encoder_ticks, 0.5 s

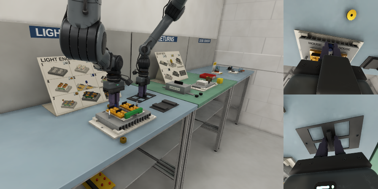R joints 57 39 -120 74 -34 -12 -59, 376 -317 21, 0 1 -100, 9 -100 0, 24. L joints 2 7 -46 83 -28 -78 74, 286 -3 59, 0 0 -100, 0 -100 0, 17. Torso joints 744. Base. Camera -316 488 381, 62 -72 -32, -74 -67 5
2696,2497,681,2894,1662,1911,1374,24,2067,2122,1520,2990,1731,1165,2889,17,744,0,0,2048

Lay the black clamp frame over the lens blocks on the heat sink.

2708,2509,685,2933,1647,1890,1387,0,2049,2119,1544,3029,1716,1132,2884,28,744,0,0,2048
